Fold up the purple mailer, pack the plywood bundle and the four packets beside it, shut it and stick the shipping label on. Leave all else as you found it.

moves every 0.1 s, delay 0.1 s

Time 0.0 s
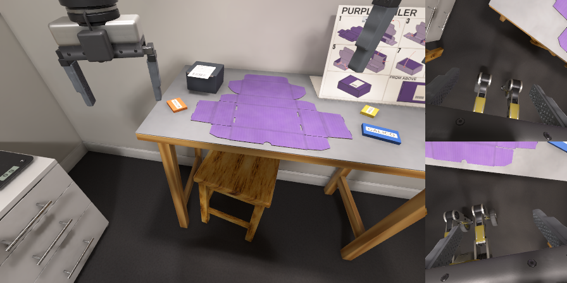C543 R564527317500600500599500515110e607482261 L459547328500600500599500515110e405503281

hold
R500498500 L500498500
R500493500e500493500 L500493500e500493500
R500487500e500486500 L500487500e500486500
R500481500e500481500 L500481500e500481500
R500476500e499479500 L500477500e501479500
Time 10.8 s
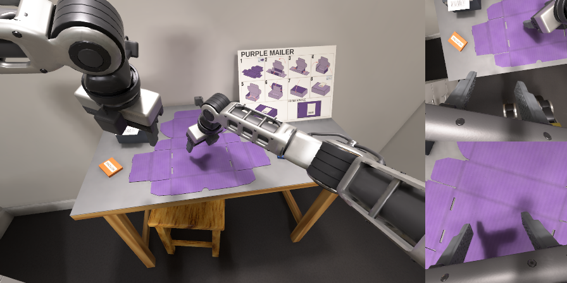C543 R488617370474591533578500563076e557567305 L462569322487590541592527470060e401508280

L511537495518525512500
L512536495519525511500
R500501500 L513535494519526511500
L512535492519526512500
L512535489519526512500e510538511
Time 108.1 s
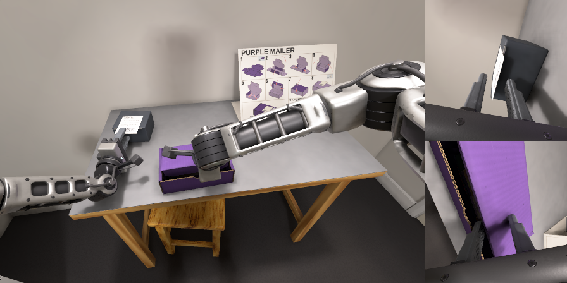C543 R493606341491587548483451586038e566534314 L423607378496500600500600500030e401556278

R501501492473500495500 L500500503
R501503493473500494500
R502506493473500494500
R501511494473500494500
R501514495474500495500
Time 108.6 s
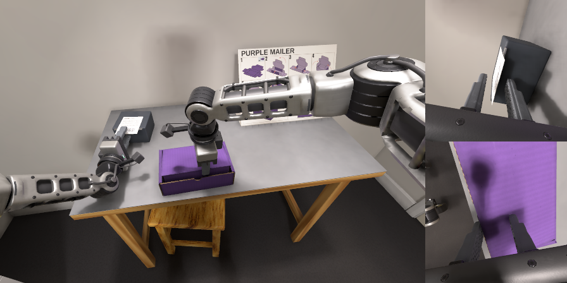C543 R493608338500600502480498598042e560536315 L424608379496500600500600500030e402557279

R501513496483500497500
hold
hold
hold
R501502500499500499500
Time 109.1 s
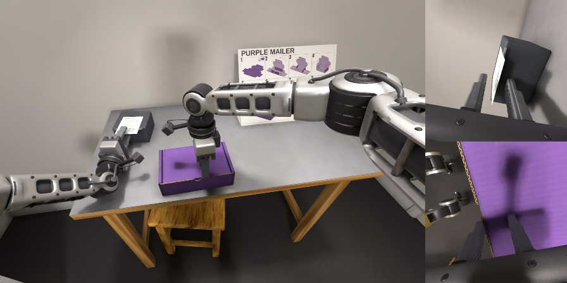C543 R493610337502599487480513597037e556539314 L424608378496500600500600500030e402557279

hold
hold
R504483498499505499506 L500500500500500500470
R507467497498511498500 L500498498
R510471506499520498500e510483501 L501488489
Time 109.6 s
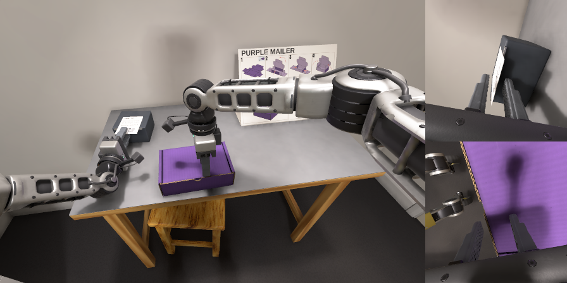C543 R495603336502599485488515598042e558536314 L423608378496500600500600500000e402556279

R512486514501528498500e508489501 L503478480
R512492518503532498500 L512477471499500500500
R512493519504533497500 L523480475499499500500
R513494521503532497500 L538487476498498500500e502494504
R513493520503532498500 L550490475497497500500e512499511
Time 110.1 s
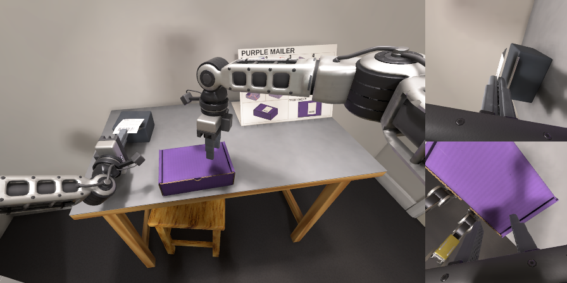C543 R501598346499599489545511589042e563532314 L433598366494503600500600497000e395550276

R513493520504533498500 L557493475496496500500e520506515
R513494520504532497500 L558496475496496499500e526511517
R513494520503532497500 L558499475496496499500e532514518
R513493520503532498500 L558501475496496500500e538518517
R513493520504532498500 L558504474496496500500e543520515
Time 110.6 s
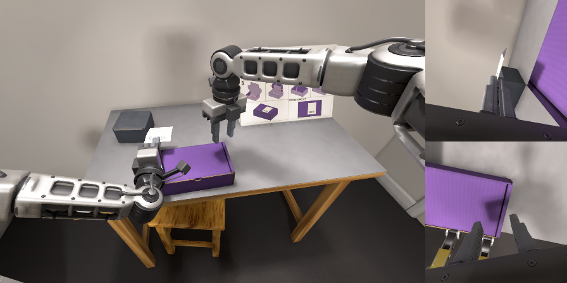C543 R509594357498600496588503546042e565529314 L465596352487511599501599490000e410556284

R513494518504530498500 L557506474496496499500e548521512
R508496510502519499500 L557506475496496499500e551521508
L553505477496497500500e550519504
R500500500 L533504485498498500500e532511501
L511501495
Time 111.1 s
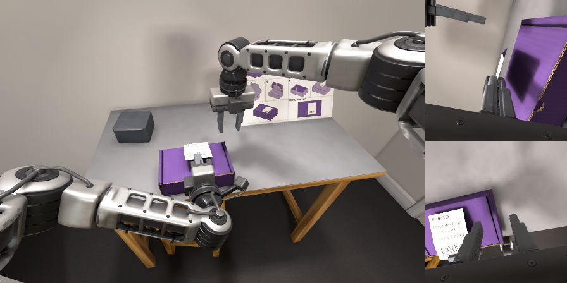C543 R512592362500600500598500519042e565528314 L492599339480517597503599483000e434566288

hold
hold
hold
hold
R486506497 L500506500499500500500
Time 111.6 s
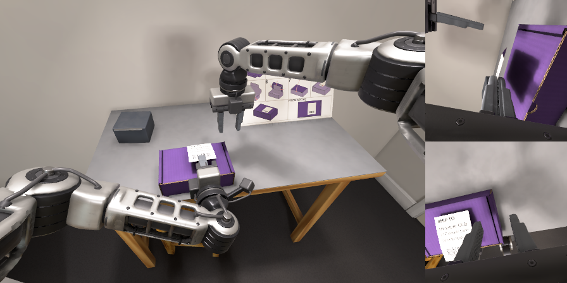C543 R512592362500600500598500519042e566528314 L492599339481517597503599483000e435566288

R473511493 L500511500
R468513492 L500513500498500499500
R469513492 L500513500
R469513492 L500513500498500500500
R470515492 L500512499
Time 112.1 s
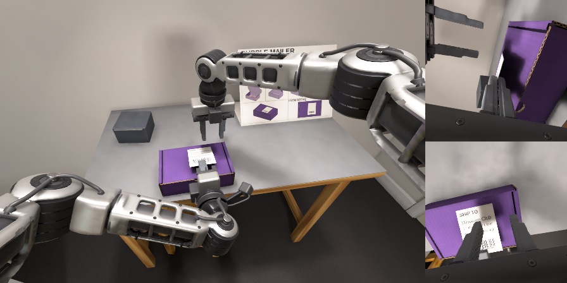C543 R496599357500600500598500519042e553532315 L492606339480520596504598480000e436569287

R477524494e477512499 L500507499
R486533497e481515498 L500503500
R494527499
R499517499
R500508500
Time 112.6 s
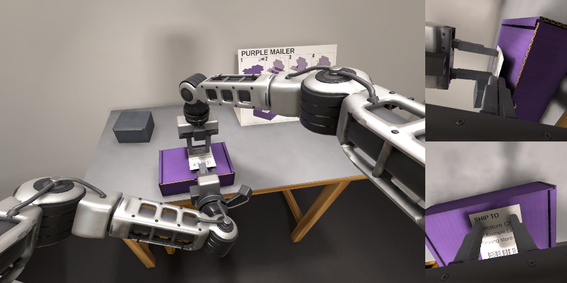C543 R489611356500600500598500519042e545539314 L492608339480520596504598480000e436570286

hold
hold
L500500499500500499510
hold
hold
